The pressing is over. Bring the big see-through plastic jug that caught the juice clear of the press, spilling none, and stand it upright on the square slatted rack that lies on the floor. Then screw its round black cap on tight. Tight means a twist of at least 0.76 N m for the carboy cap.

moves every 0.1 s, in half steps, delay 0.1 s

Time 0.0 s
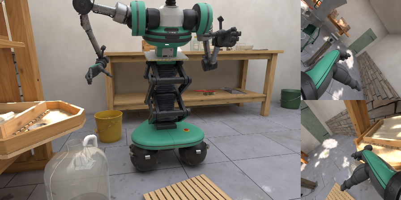C513 R435526488558549435424505436096t515488623i521606624m504606625r487607622l472604602e413429506 L574477439424503435435504576096t515512623i521394624m504394625r487393622l472396602e607514564

hold
R500506500 L500508500e488510501
R500522500502500500500e496518509 L500526498502500500500e471530501
R500540500e495534512 L500546498e461550501
R500550500e497548505 L500552498e461558499
R500550500e499552494 L500550498e463558499
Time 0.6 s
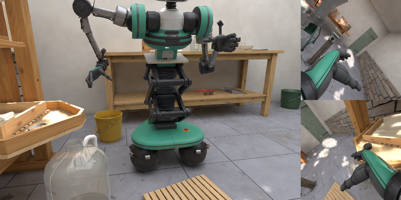C513 R434534488558549435424506436096t515488623i521606624m504606625r487607622l472604602e412436508 L574486438424504435435504576096t515512623i521394624m504394625r487393622l472396602e600522565

R500538500e502544489 L500536500e466556494
R500522500498500500500e507532486 L501518504498500500500e469552489
Re505512495 L501500504e475530490
R502498500 L500492502498500500500e486508495
hold
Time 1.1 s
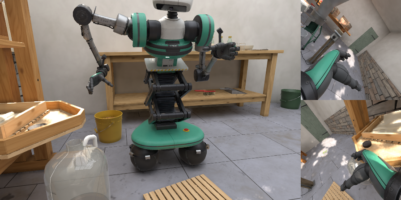C513 R435539488558549435424506436096t515488623i521606624m504606625r487607622l472604602e413443505 L574490438424503435435504576096t515512623i521394624m504394625r487393622l472396602e594532563

hold
hold
hold
R504504499500498500500
R516512498502492500500
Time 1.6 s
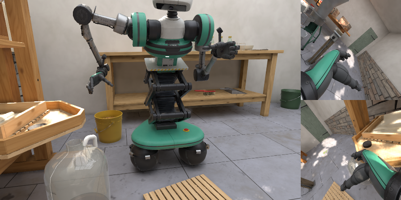C513 R435539488558549435424506435096t515488623i521606624m504606625r487607622l472604602e413442506 L574490439424503435435505576096t515512623i521394624m504394625r487393622l472396602e593532563

R532522494506482501500
R546530493508474500500
R560536494511466502500
R571542495512456505500
R580546499511446510500e496510507
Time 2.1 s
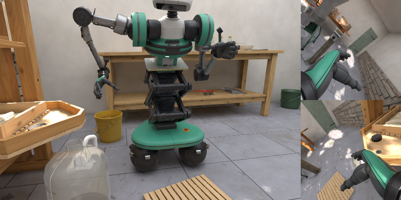C513 R449548487572554456443510418096t515488623i521606624m504606625r487607622l472604602e412445506 L574490439424503435435505576096t515512623i521394624m504394625r487393622l472396602e593532563

R585548504510438514500e495512512
R585550510507432519500
R576550515502424524500
R562554516497420532500
R546554513491416539500
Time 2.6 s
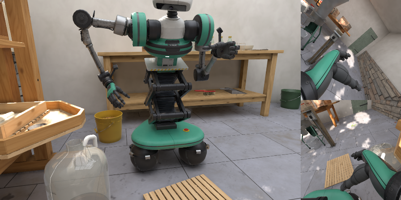C513 R468561491574568501493509401096t515488623i521606624m504606625r487607622l472604602e411449508 L574490439424503435435505576096t515512623i521394624m504394625r487393622l472396602e593532563

R525556508486416545500
R501556498483416547500
R481554482478420553500
R462550464474424556500
R448540447475430558500
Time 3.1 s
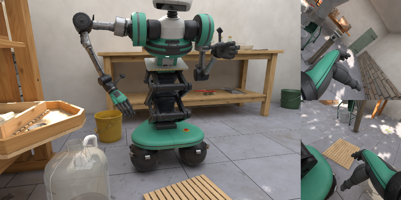C513 R467578489518595527565509424096t515488623i521606624m504606625r487607622l472604602e410455508 L574490439424503435435505576096t515512623i521394624m504394625r487393622l472396602e593532563

R434530434475438560500
R430518424473446558500
R431506418474454554500
R433494420477464551500
R439486426482472545500
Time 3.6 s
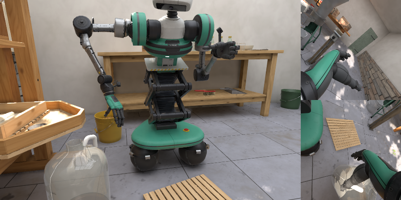C513 R449582471465594504582532454096t515488623i521606624m504606625r487607622l472604602e410458509 L574490439424503435435505576096t515512623i521394624m504394625r487393622l472396602e593532563

R449482436485478539500
R461482452487482530500
R473484465491488521500
R485490479495494514500
R494496491
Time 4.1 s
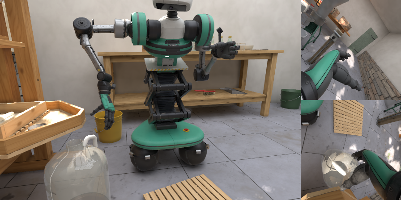C513 R437577457441580487577551462096t515488623i521606624m504606625r487607622l472604602e410460509 L574490439424503435435505576096t515512623i521394624m504394625r487393622l472396602e593532563

hold
hold
hold
R496508499t500505501i500495501m500494500r500494500l500496502
R491516498t500511501i500489501m500489500r500489500l500492504
R490522494t500511501i500488501m500488500r500488500l500493504
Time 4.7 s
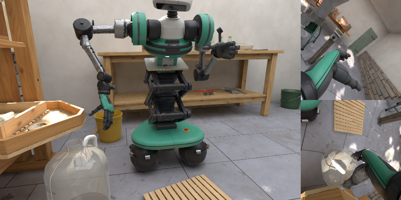C513 R435579456440579486577552462091t515494624i521599626m504600625r488600622l472600604e410462510 L574490439424503435435505576096t515512623i521394624m504394625r487393622l472396602e593532563

R490522494t500512500i500488500m500488500r500488500l500495502
R488524493500498500500t500512500i500489500m500488500r500488500l501494503
R486524493t500512500i500489500m500488500r500488500l501492503
R485526491t500505500i500498500m500499500r500494500l500490502
R485526491t501519498i500491499m500496499r500495500l500490501
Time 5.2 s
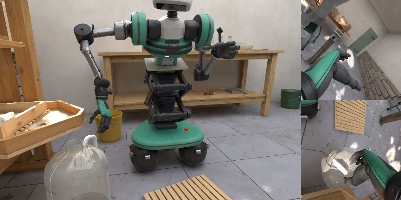C513 R432585454440579486577552463057t515511624i521583626m504583625r488582622l473588609e410469511 L574490439424503435435505576096t515512623i521394624m504394625r487393622l472396602e593532563

R485528491t500503500i500497500m500496500r500498500l500497500
R485528491t500509499i500494499l500498500
R485528491t499494500i500501500
R486526493500498500500
R486522495t500495501
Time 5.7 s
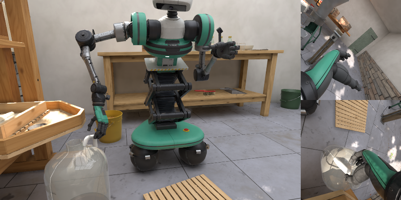C513 R428593452440579486577552463048t515516624i521578625m504579625r488580622l473582609e411477513 L574490439424503435435505576096t515512623i521394624m504394625r487393622l472396602e593532563

R486520495
R486520495
R486518495
R489514497
R489512498
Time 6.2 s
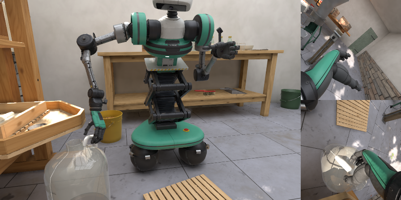C513 R425598451440579486577552463050t515515625i521579625m504579625r488580622l473582609e412482513 L574490439424503435435505576096t515512623i521394624m504394625r487393622l472396602e593532563

R491512498
R491510498
R494508499
R494506499
hold
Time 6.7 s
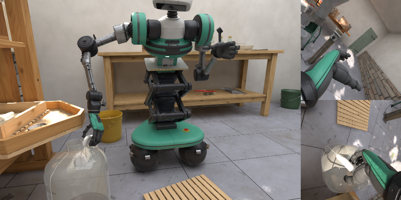C513 R423601451440579486577552463050t515515625i521579625m504579625r488580622l473582609e413484513 L574490439424503435435505576096t515512623i521394624m504394625r487393622l472396602e593532563

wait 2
Rt500505500i500495500m500495500r500495500l500496500
R500500500
Rt500505500i500495500m500495500r500495500l500496500
Rt500505500i500496500m500495500r500495500l500496500
Rt500505500i500496500m500495500r500495500l500496500
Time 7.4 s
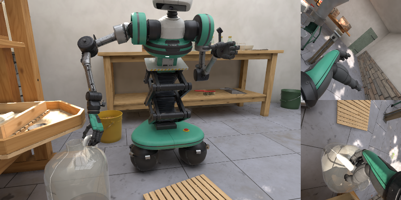C513 R423601451440579486577552463039t515520625i521574625m504574625r488575622l473577609e413484513 L574490439424503435435505576096t515512623i521394624m504394625r487393622l472396602e593532563

Rt500505500i500496500m500495500r500495500l500496500
Rt500505500i500496500m500495500r500495500l500496500
Rt500505500i500496500m500495500r500495500l500495500
Rt500506499i500496500m500495500r500495500l500495500
Rt500506499i500496500m500495500r500495500l500495500
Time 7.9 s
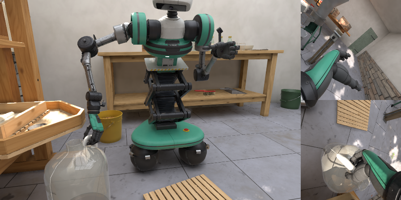C513 R423601450440579486577552463025t515527625i521568625m504566625r488567622l473571609e413484513 L574490439424503435435505576096t515512623i521394624m504394625r487393622l472396602e593532563

Ri500496500m500495500r500499500l500495500
Rt500503500i500496500m500495500l500495500
Ri500496500m500500499l500495500
Rt500498500i500495500m500500499l500495500
Ri500495500l500494500
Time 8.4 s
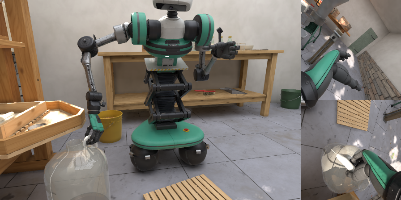C513 R423601451440579486577552463015t515532624i521561625m504562626r488566622l472562609e413484513 L574490439424503435435505576096t515512623i521394624m504394625r487393622l472396602e593532563

Ri500495500l500494500
Ri500495500l500494500
Ri500495500l500495500
Ri500497500l500500499
Rt501516495i499492496m500495498r500497499l500501500
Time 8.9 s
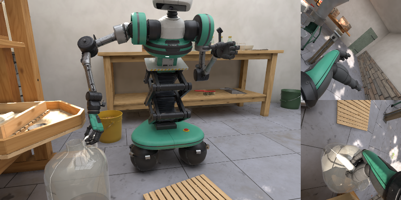C513 R423601450440579486577552463014t515530624i521555626m504562625r488566622l472553609e413484513 L574490439424503435435504576096t515512623i521394624m504394625r487393622l472396602e593532563

Rt503531487i499483491m500491496r500495498l500502500
Rt505539479i499479488m500488494r500493498
R504490501t504535481i498482491r501493498 L507502504
R509476502i497484492m501488495 L523508509500496500500e531492517
R519462502500500502500m501488495 L539514515500494500500e550486529
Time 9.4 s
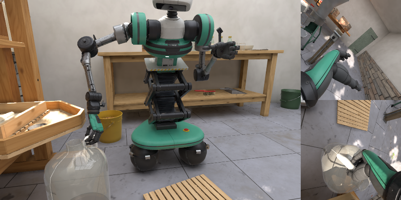C513 R422601451441579486578552464004t516537622i520550623m504561624r487565621l472555609e413484513 L574491439424503435435505576096t515512623i521394624m504394625r487393622l472396602e594532564

R529450499500496502500t504534481i499480490m500489495r501494498 L552516520500492500500e550480537
R542436502498492500500 L563522524500490500500
R548436501498490500500 L570524526498488500500
R555440499499488502500 L575528529498488500500
R563440495497484503500 L577530531500488502500
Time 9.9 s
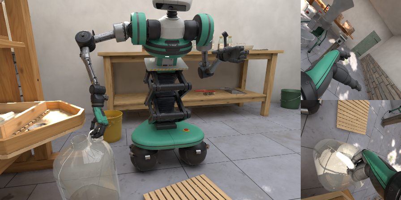C513 R430591451442580484580552468006t516538622i521552624m505565626r488564621l472555609e411476512 L588496443430503429429505570096t515512623i521394624m504394625r487393622l472396602e605527574

R571438495497480503500 L577530529500488502500
R580440497498476500500 L577528529500488500500
R589446495500472500500 L577528529500486500500
R599454492498470500500t500532482r500499500 L577528529500486500500
R604462489498468500500 L577528529498488500500
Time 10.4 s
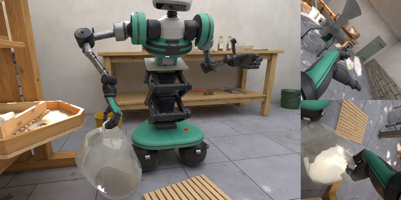C513 R449580450446579472584552484005t521539622i521553624m503565626r488559620l472555609e410473511 L608503450438504422422504562096t515512623i521394624m504394625r487393622l472396602e613517586

R604470489498466500500 L577528529498488500500
R604476487500464500500 L576528527500488500500
R604482489500462500500 L575528527500486500500
R607484490502460500500 L573526528500488500500
R609488492502460500500 L566524525498488500500
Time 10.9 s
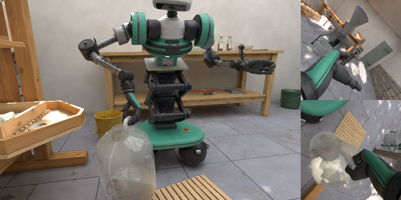C513 R478575445458578454584553512004t523540622i522555625m502563625r488559620l472555609e419494508 L630512457448503414415505552096t515512623i521394624m504394625r487393622l472396602e623505594

R611488490502462500500 L555520522498490500500
R610488488501462498500 L544518518500492500500
R610486488501462498500 L530510513
R608488486500462500500 L514504507
R606488487500462500500
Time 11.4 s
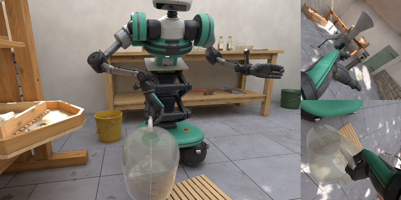C513 R507576441476579443575552541004t523540622i522555625m503565625r488559620l472555609e435510499 L642516461454503412412505547096t515512623i521394624m504394625r487393622l472396602e626501595

R605488485500462500500
R608486486500462498500
R608486488501462498500
R606486489502462500500
R606488489502462500500
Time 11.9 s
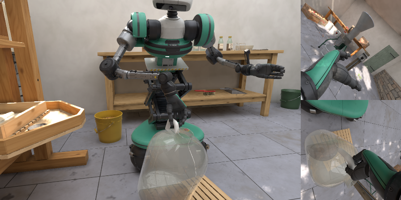C513 R532576436495578438558553562004t523540622i522555625m503564625r488559620l472555609e451516489 L642516461454503411412505546096t515512623i521394624m504394625r487393622l472396602e626501595

R604486487502464500500
R601486486500464500500
R597486485500464500500
R591486486500466500500
R580484489500472498500
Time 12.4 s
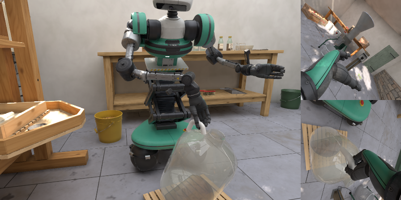C513 R563577432517579441532552579004t524540622i521555625m503564625r488559620l472555609e480514478 L642517461454503411412505546096t515512623i521394624m504394625r487393622l472396602e626501595

R564484493498476499500
R552486494498480500500
R546484495500482500500
R541486498500486502500
R533486498500488502500
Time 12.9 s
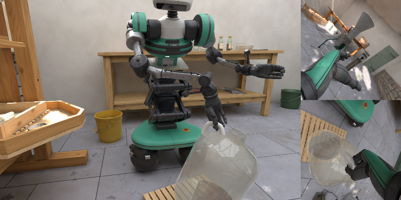C513 R579577429529578445516552584004t524540622i522555625m503564625r488559620l472555609e495510475 L642517461454503411412505546096t515512623i521394624m504394625r487393622l472396602e626501595

R520486499500492500500e528484489
R509484502e512490489
Re502496493
hold
hold
